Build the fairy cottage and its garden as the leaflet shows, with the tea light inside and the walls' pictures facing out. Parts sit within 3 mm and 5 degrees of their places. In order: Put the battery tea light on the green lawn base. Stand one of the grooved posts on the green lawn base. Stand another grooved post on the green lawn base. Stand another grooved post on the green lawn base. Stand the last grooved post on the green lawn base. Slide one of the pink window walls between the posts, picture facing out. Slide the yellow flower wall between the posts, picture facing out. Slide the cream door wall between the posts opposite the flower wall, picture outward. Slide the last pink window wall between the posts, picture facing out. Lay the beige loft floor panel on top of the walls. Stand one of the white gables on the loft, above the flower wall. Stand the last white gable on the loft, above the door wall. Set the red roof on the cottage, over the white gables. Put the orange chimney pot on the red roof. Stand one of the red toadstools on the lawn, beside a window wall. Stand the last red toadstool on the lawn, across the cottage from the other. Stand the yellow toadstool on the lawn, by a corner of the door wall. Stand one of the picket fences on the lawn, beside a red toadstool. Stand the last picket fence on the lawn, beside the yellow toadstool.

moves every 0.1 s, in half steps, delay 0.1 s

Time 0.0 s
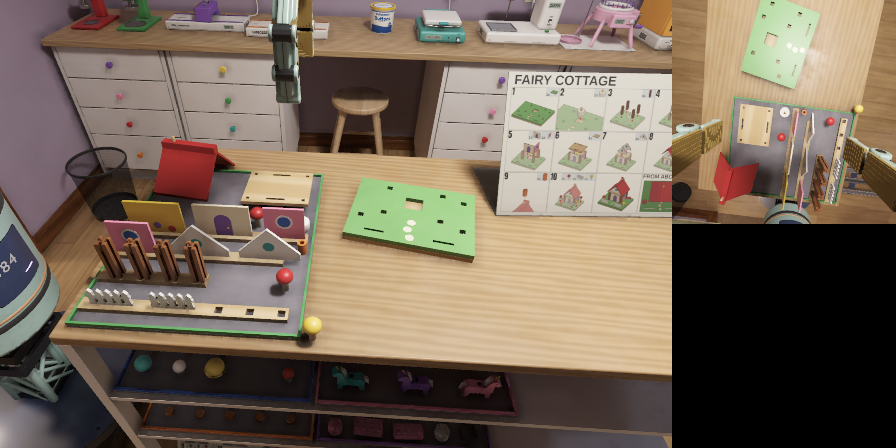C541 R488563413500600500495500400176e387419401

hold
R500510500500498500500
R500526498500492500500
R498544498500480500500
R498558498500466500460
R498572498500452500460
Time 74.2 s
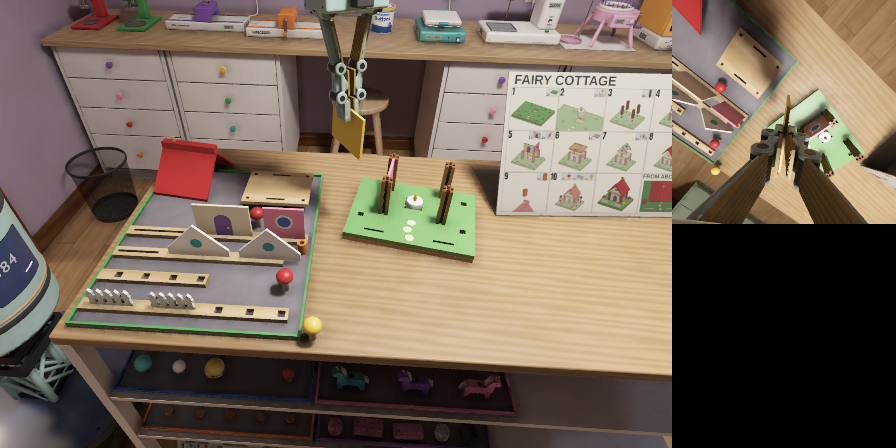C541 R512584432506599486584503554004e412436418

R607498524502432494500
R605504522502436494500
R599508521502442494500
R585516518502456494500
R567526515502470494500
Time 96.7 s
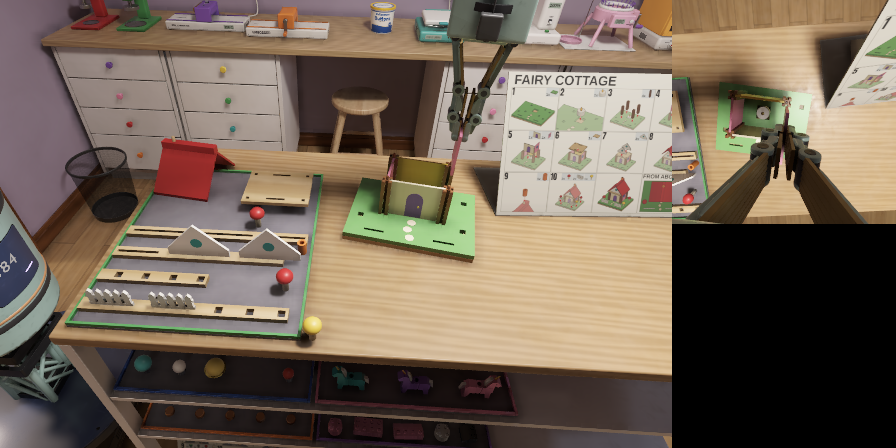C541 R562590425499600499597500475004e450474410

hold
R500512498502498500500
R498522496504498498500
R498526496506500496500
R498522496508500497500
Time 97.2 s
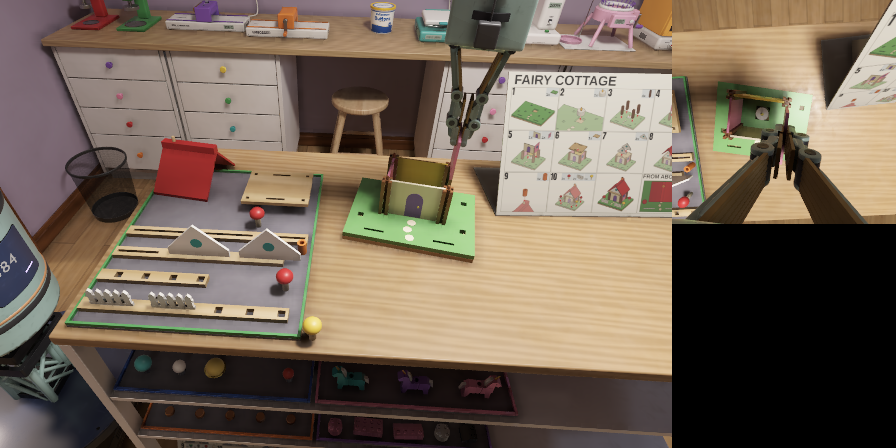C541 R562594425500600501597500476004e450474410

R500518496
R500514498
R500508498
R500506498
R500510500498500500500
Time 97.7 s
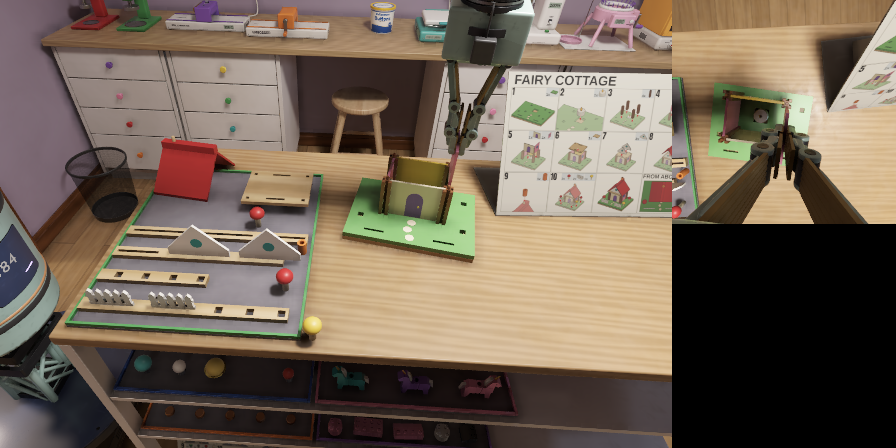C541 R562597424502600504597500476004e450474408

R500514502496500502500
R502522504492500501500
R502532506490500501500
R502544506
R500554504
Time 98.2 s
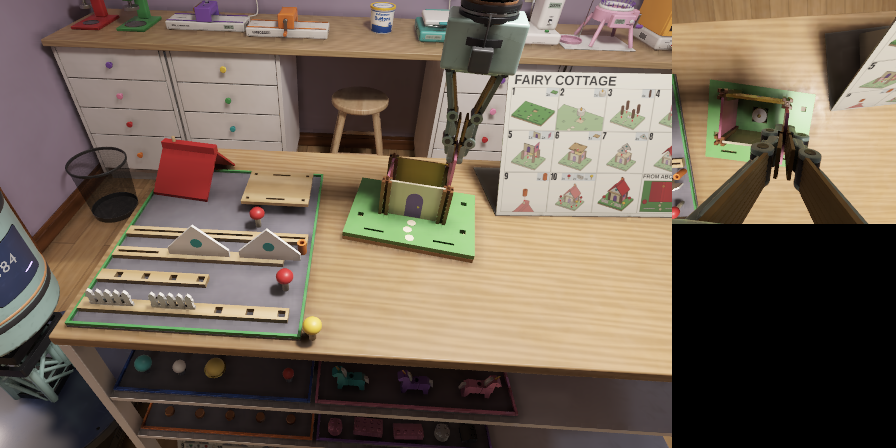C541 R562603425500600499597500476004e452477410

R500558500500500500500
R500552500
R500542500
R500526500
R500514498
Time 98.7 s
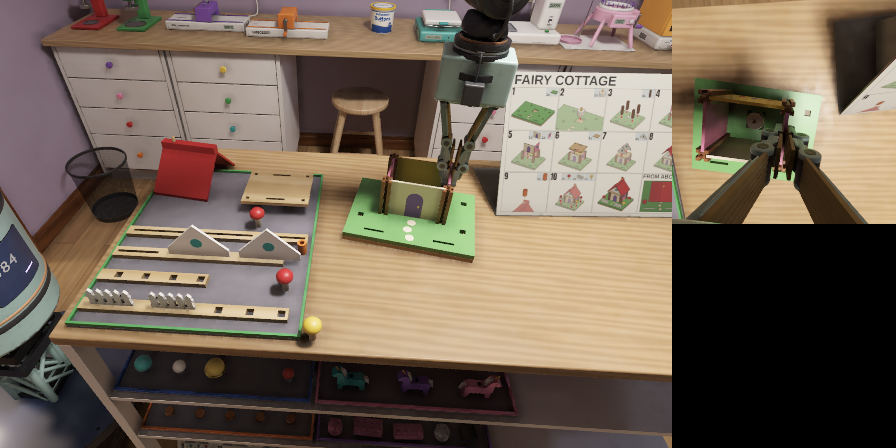C541 R562617425500600499597500476004e455484412

R500510500
hold
hold
R500504500500500500511
hold
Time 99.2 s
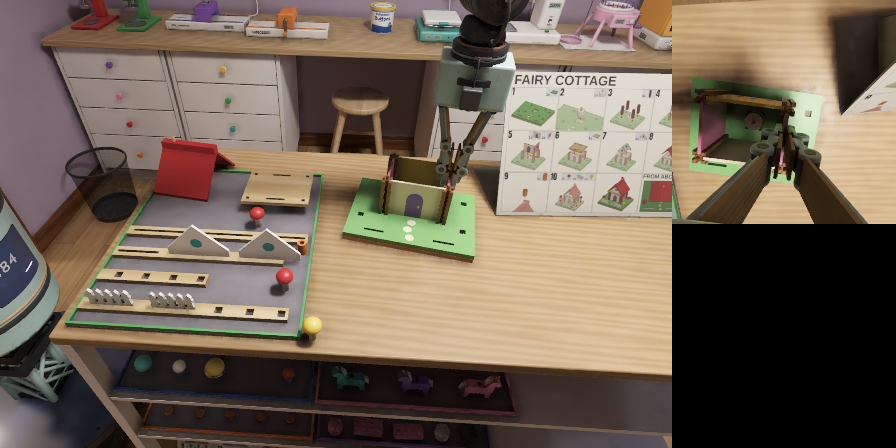C541 R562618425500600499597500476004e456484412

hold
hold
R500498500
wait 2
R500484500
R500466500
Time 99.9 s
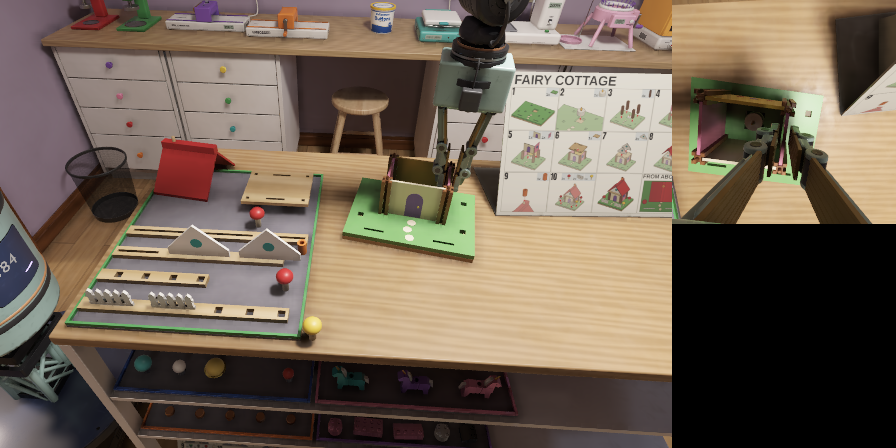C541 R562618425500600499597500476017e456484412

R498456500
R494460502
R474464504500508502500
R449468508500516500500
R419472510500530500500
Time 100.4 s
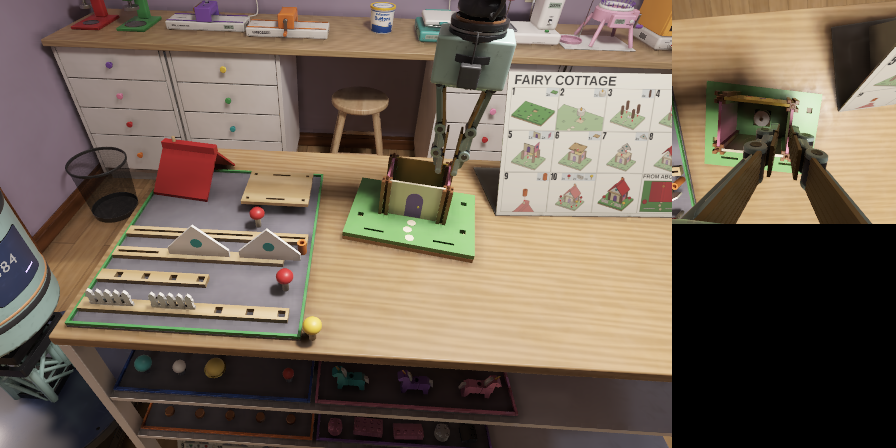C541 R558608426500600499596499472017e452478411

R397478513500544502540
R385488516500552502540
R376496517500554502540
R374504517502554504540
R375512515502556506540
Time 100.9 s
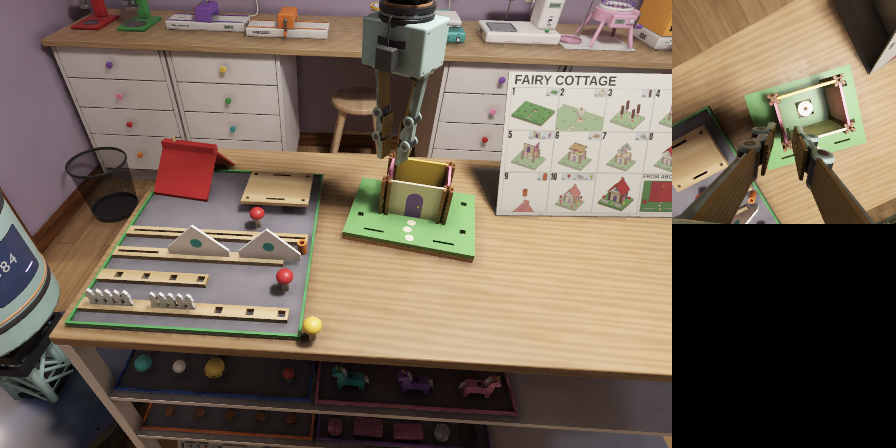C541 R529605430502600499575498434036e434455413

R379520515502556506540
R376524517502554506540
R378530517500554506540
R383536516500556506540
R389544516502552504529
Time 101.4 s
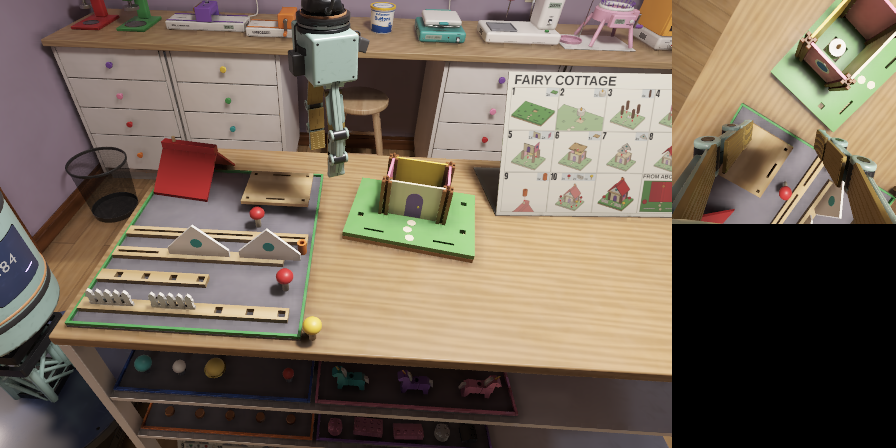C541 R495611434502600499531499405108e418440416

R399546513502548504500
R419548510502538504500
R441546508500526504500
R466538504500514504500
R484530501
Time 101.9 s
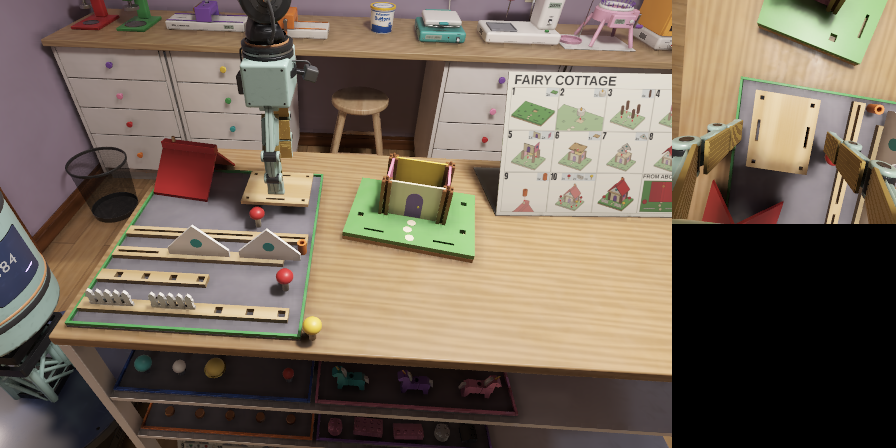C541 R473624437502600499495499400129e413438420

R496516500502500504500
hold
hold
hold
R500510500
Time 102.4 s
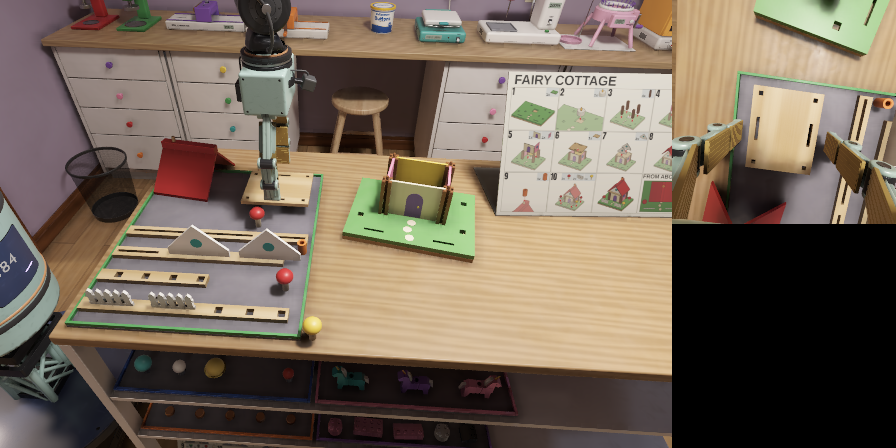C541 R472626437500600500495500400129e416440421

R498522502
R500528502
R500528500
R500524500
R500518500
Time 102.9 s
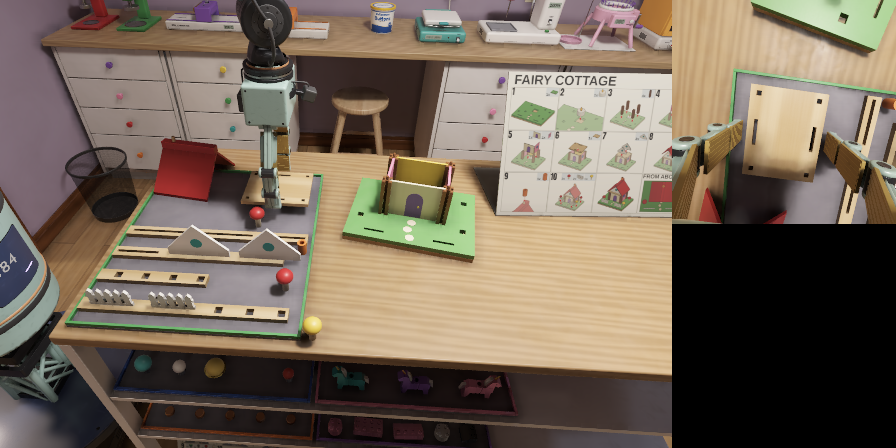C541 R472633437500600500495500400129e419443422

hold
R500502500
hold
R500500500500500500460
R500500500500500500460
R500500500500500500460
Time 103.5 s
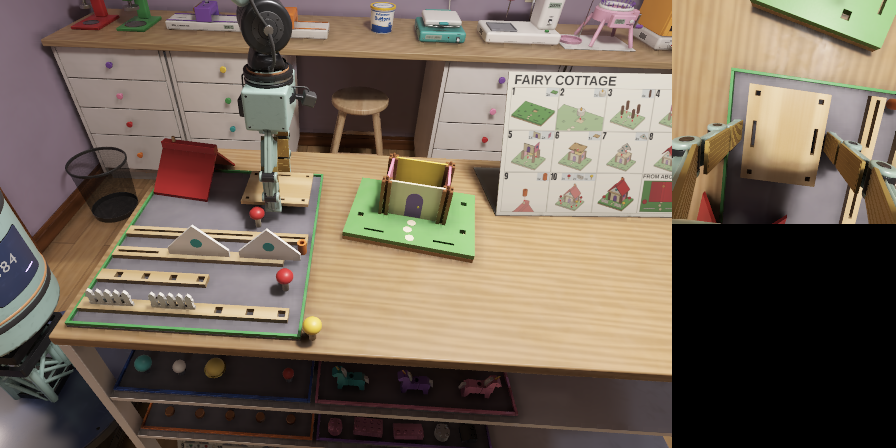C541 R472634437500600500495500400129e421444423

R500500500500500500460
R500500500500500500490
R500500500500500500490
R500500500500500500490
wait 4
R500486500
R504470500
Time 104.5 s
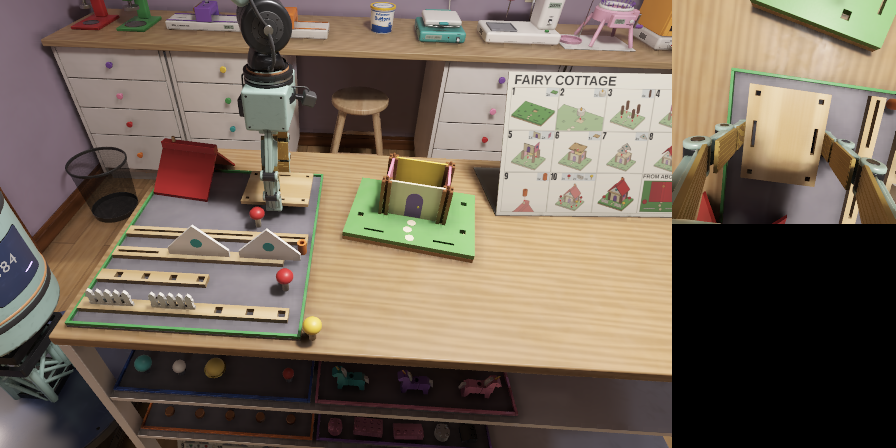C541 R472634437500600500495500400115e421444423

R516452499500502500500
R534440496500504500500
R559432492500506502500
R585430490500508502500
R605438488500508502500
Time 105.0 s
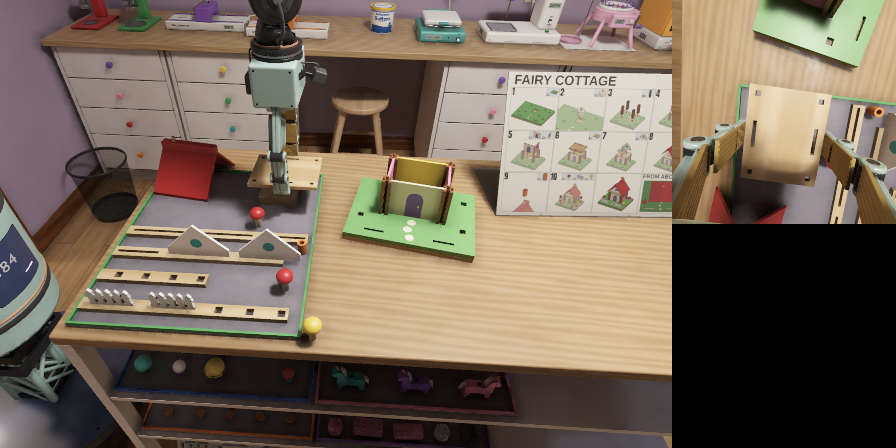C541 R479621437500600500492500400115e415439419

R615446486500508500500
R621456487498508496500
R623462487498510496500
R625470485498510494500
R628478483500508496500
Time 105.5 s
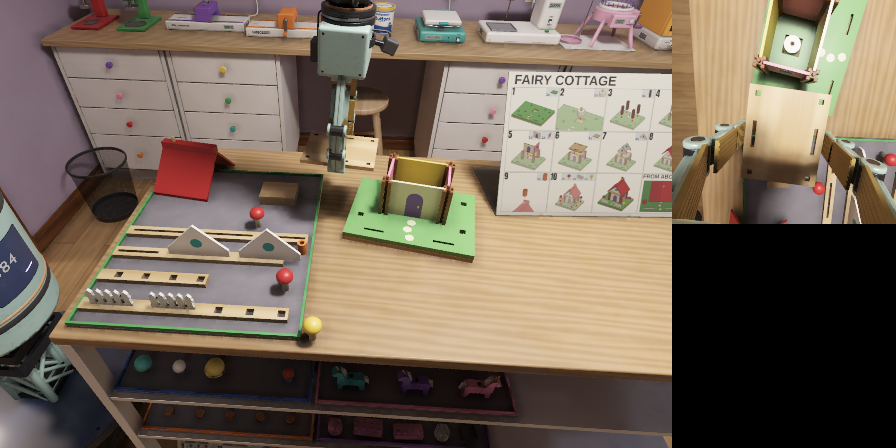C541 R510606433498600500484499401115e424445415

R625486487500508494500
R619496487500508494500
R599510487500506494500
R577522490500504494500
R544528495
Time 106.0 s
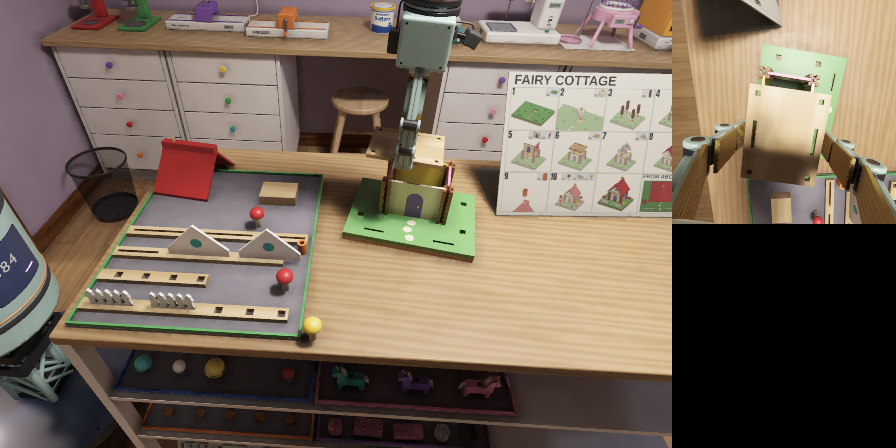C541 R541602429497600500477499403115e440462412

R520526499498502494500
R506518500
hold
hold
hold
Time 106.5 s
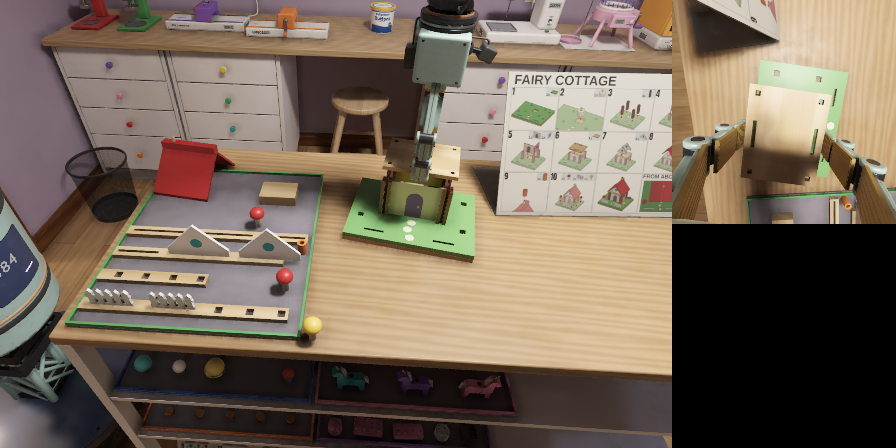C541 R547608429500600500475500403115e444467413

R500508500
R500518500
R500522500502498500500
R498520500
R498514500
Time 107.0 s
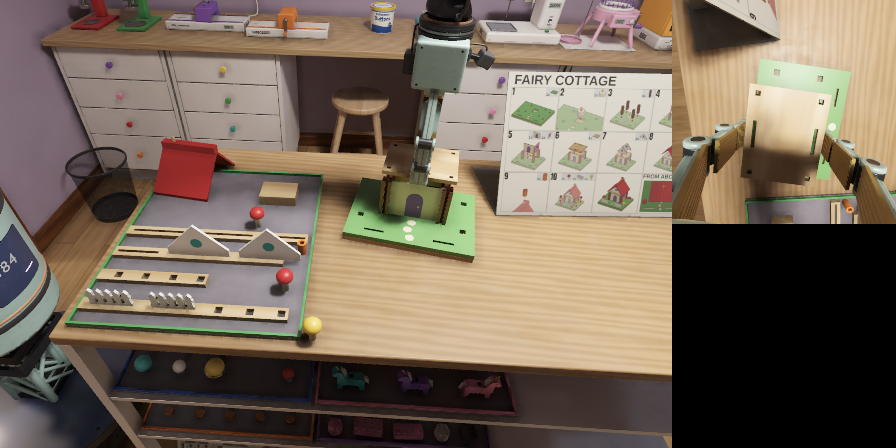C541 R547611429500600500476500403115e445469413

R500510500
R500506500
R500508500
R500510500
R500510500
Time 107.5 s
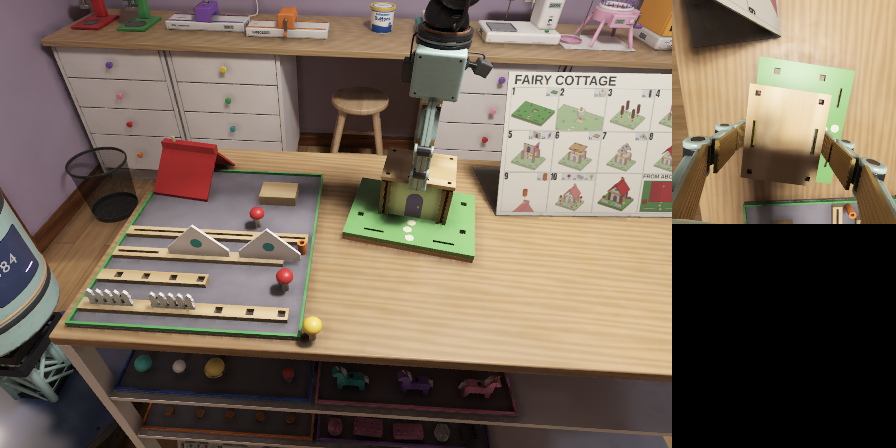C541 R547614429500600501476501403115e446470413

R500506500
hold
hold
R500502500500500500517
hold
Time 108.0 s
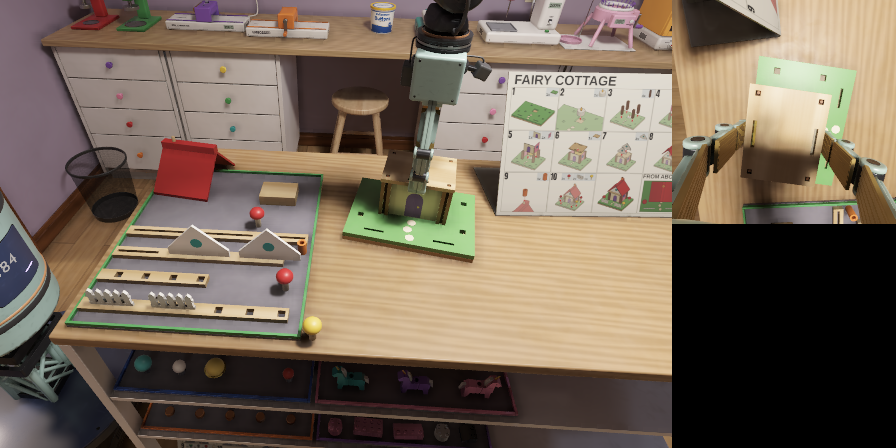C541 R547615429500600500476500403115e447470413

hold
hold
hold
hold
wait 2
R500484500
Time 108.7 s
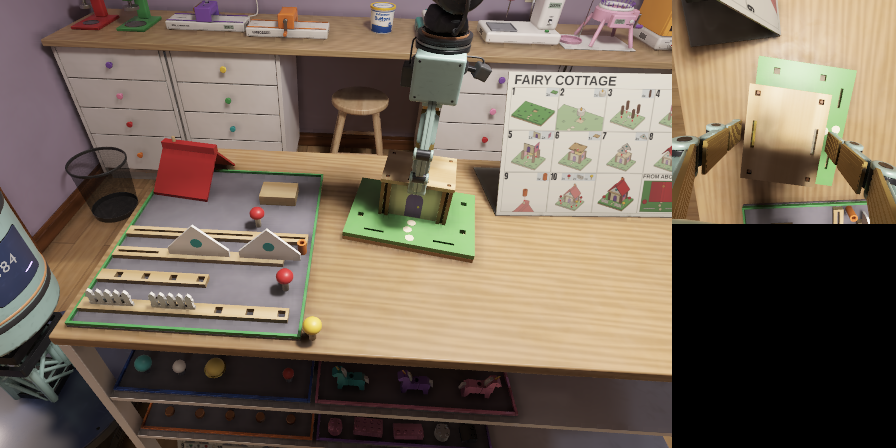C541 R547615429500600500476500403132e447470413

R498470500
R490464497
R480470493
R457472483
R434468475500498500460
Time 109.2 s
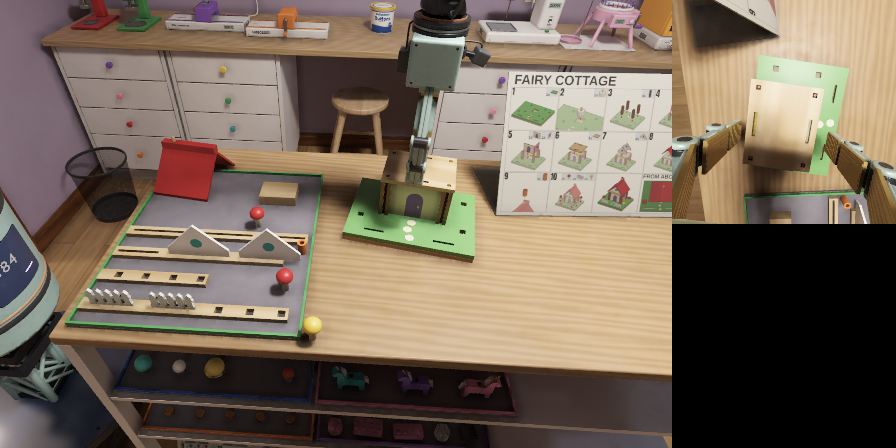C541 R544608427500600500476500403132e443466412

R408470465500494500460
R393474460500494502460
R383480455500494504460
R381484455500494504460
R381488455500494504460
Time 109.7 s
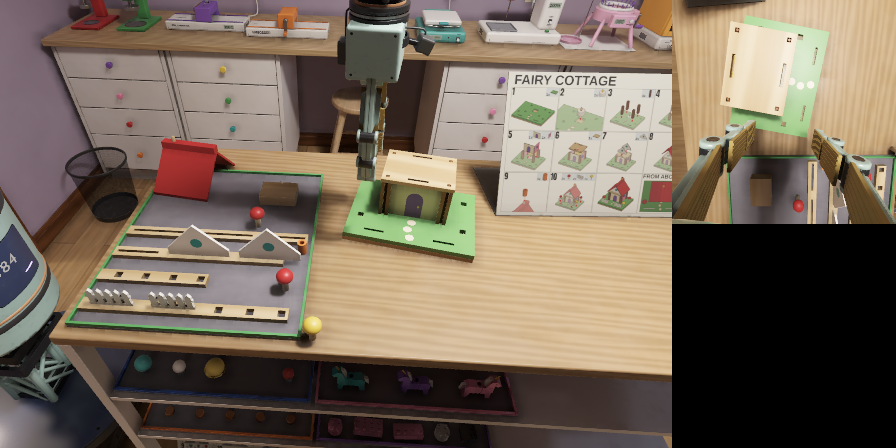C541 R517601417502600501481501402089e425445406

R381492455498494506460
R379498455497494508460
R379502457497492508468
R381506455498492506500
R381508455498494506500
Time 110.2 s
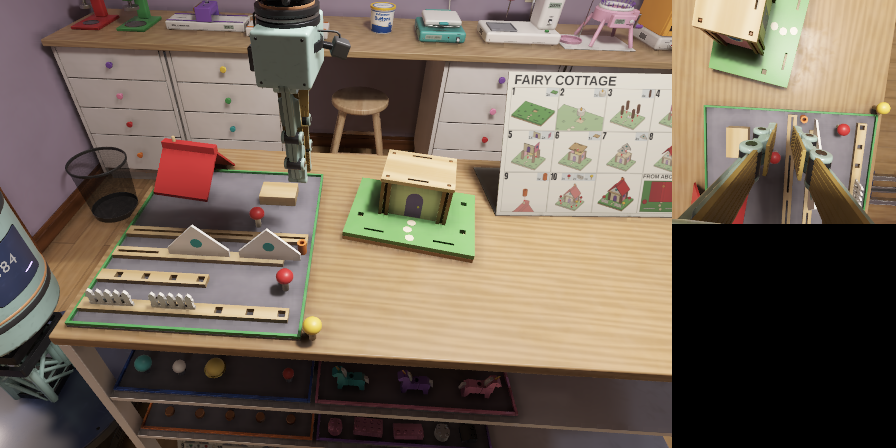C541 R484601406502600501487501401022e405429400

R381512455500494506500
R383518455500494506500
R387524456498494506500
R394526462498494506500
R414528468
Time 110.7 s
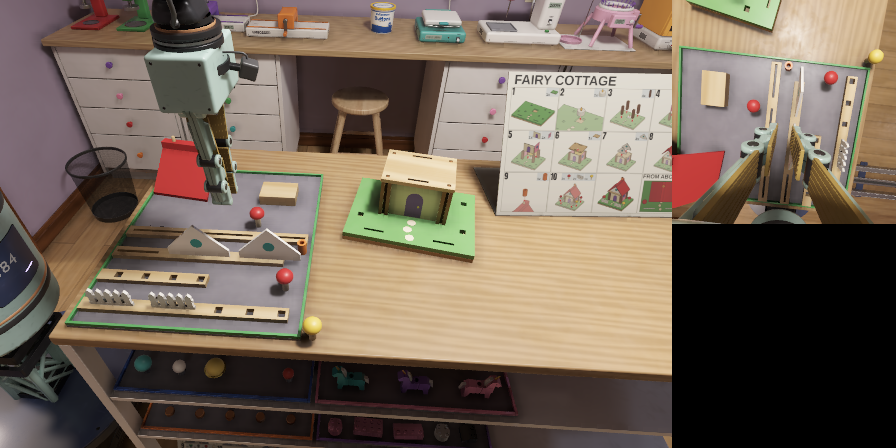C541 R453605394502600501493501400022e390420393

R434530475498498506500
R461530485
R480526493
R492516497
hold
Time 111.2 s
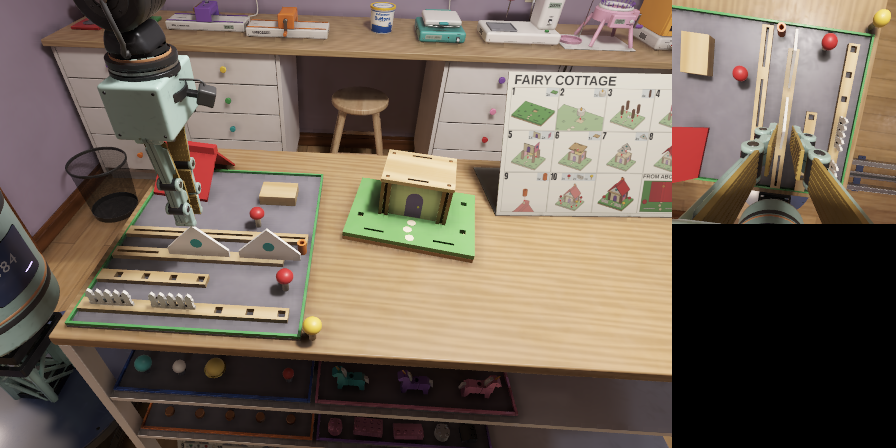C541 R439613389500600500494500400022e390420390

hold
hold
R500510500
R500522500
R502532500
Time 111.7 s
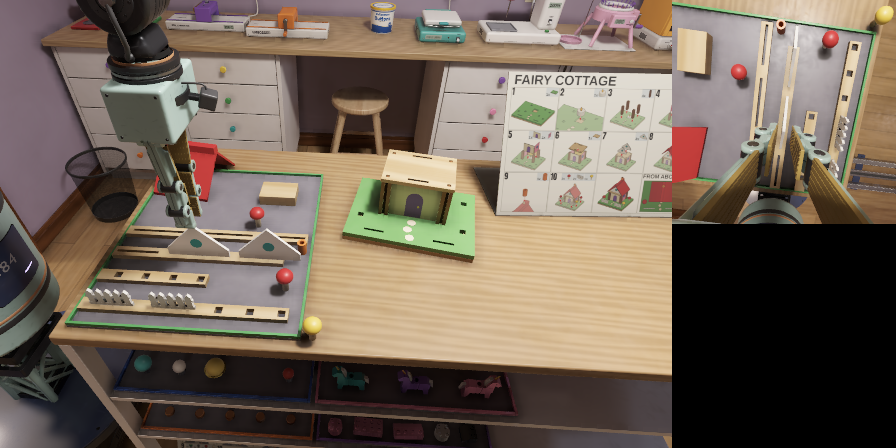C541 R439614389500600500494500400022e392421390

R502534500
R502534500
R500530500
R500522500
R498514500
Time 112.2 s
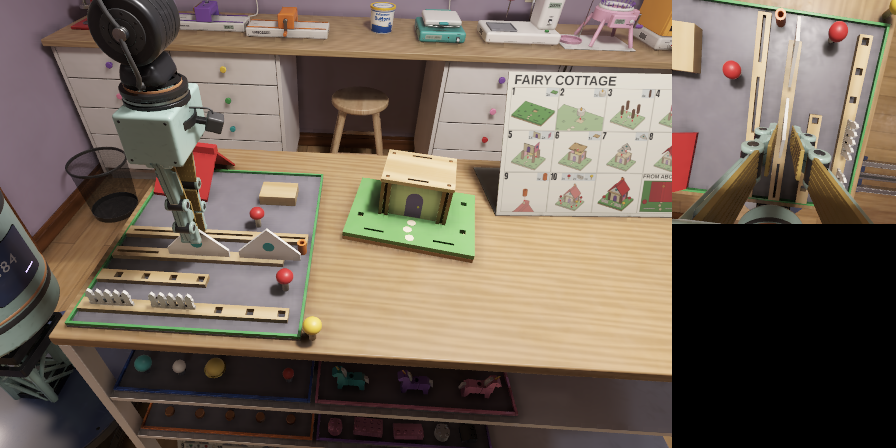C541 R440623389499600500494500400022e401426390

R498508500
hold
hold
R500500500500498500478
hold
hold
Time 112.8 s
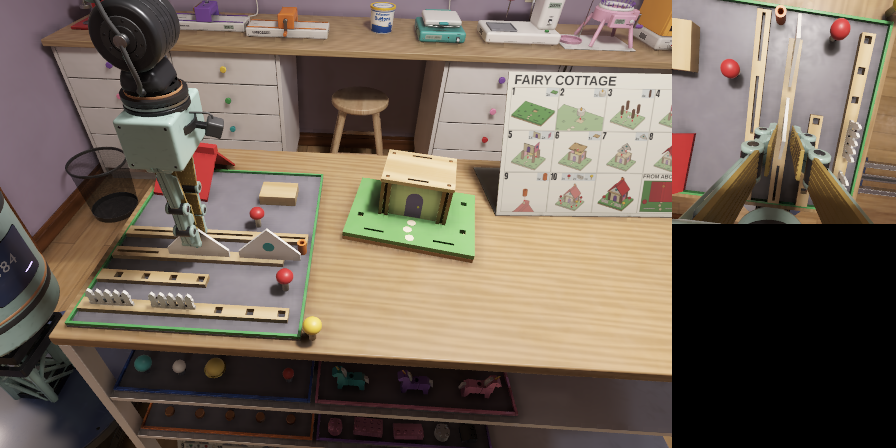C541 R440624389500600500495500400022e403428390

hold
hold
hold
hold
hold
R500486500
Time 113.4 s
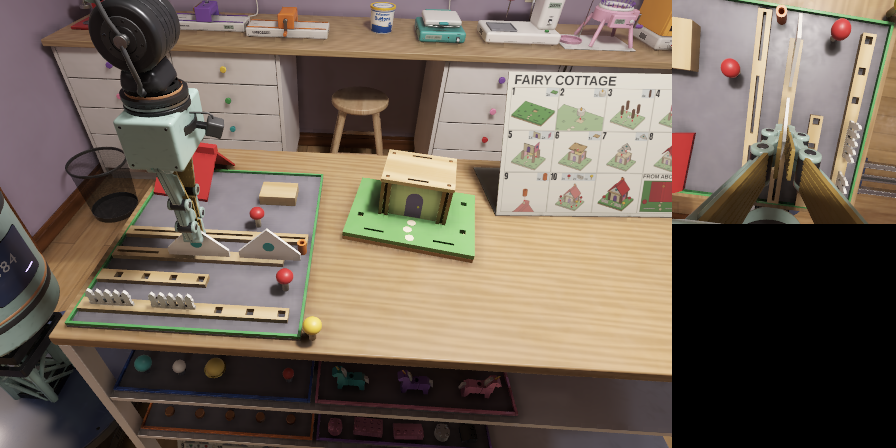C541 R440624389499600500495500400004e403428390

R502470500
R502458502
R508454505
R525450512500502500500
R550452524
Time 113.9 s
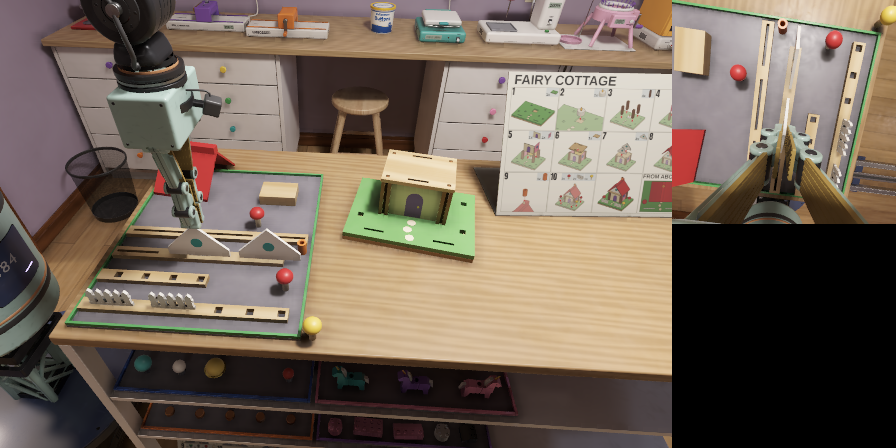C541 R441615390500600500495500400006e395423391

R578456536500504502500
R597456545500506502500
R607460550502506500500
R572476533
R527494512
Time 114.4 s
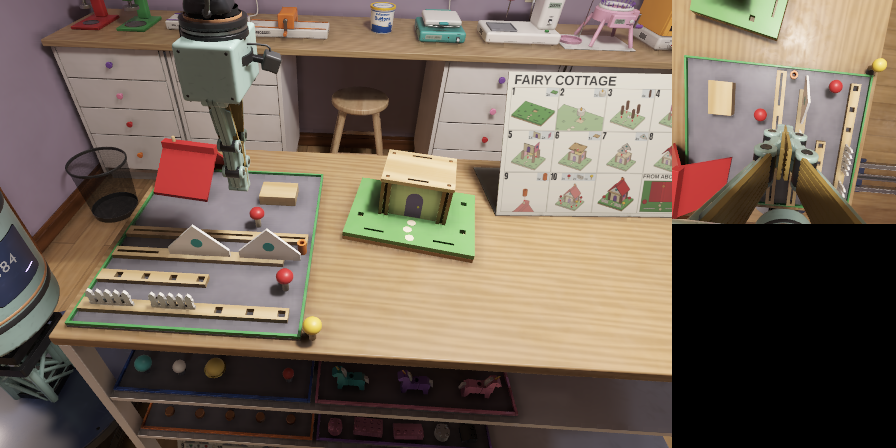C541 R464602400499600499491499400000e394422396

hold
hold
R488502495500500500500
R473502488
R453508479500498500500
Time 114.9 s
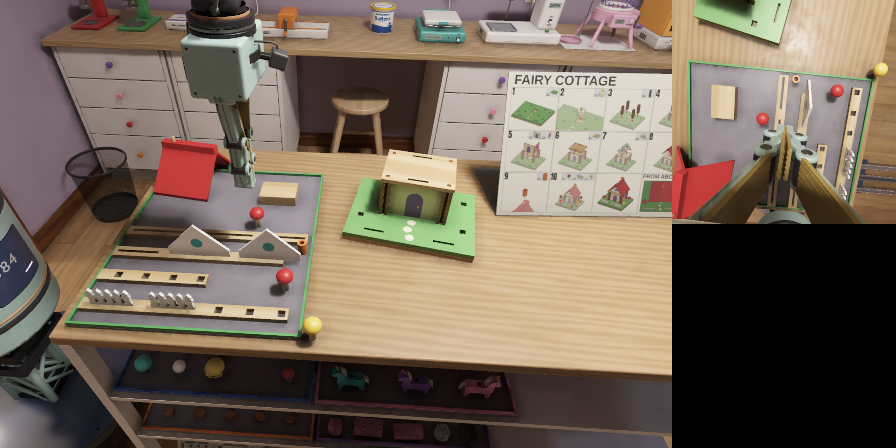C541 R463603400499600499491499400000e395423397

R438512469500496500522
R428520465500496500500
R424524464
R434528469500498500500
R449528478
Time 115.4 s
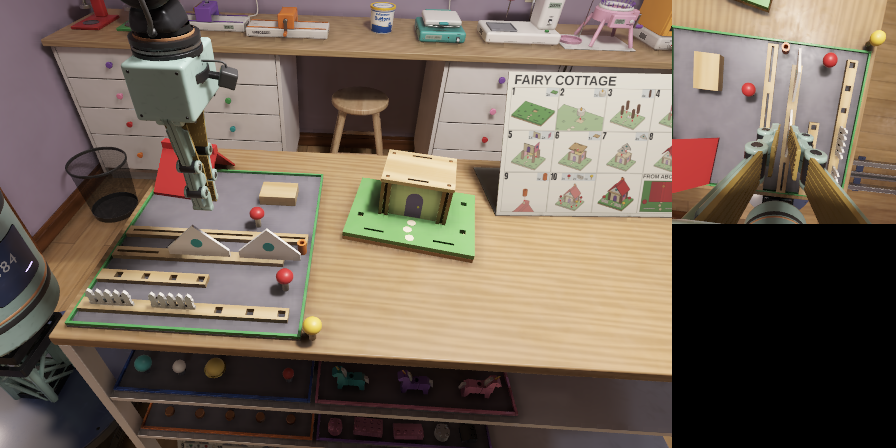C541 R445607392500600500493500400021e389420392

R471526488498498502500
R486520493
R496512498
hold
hold
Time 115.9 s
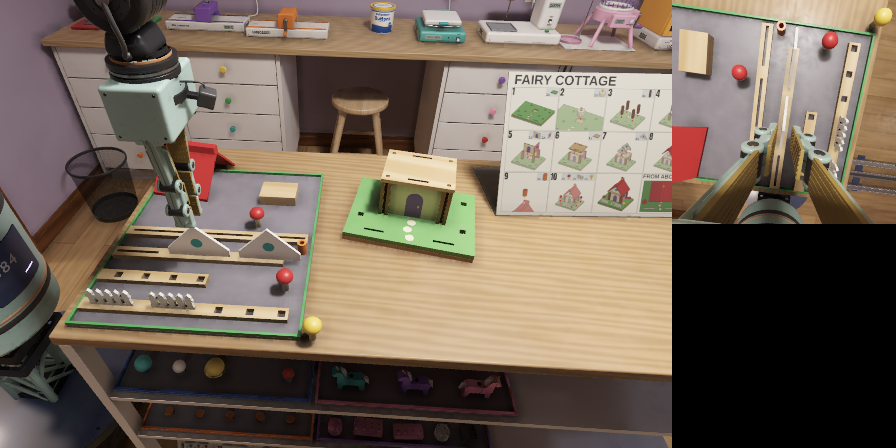C541 R440613389500600500494500400022e391421390

hold
R500510500
R500522502
R500532502
R500534500
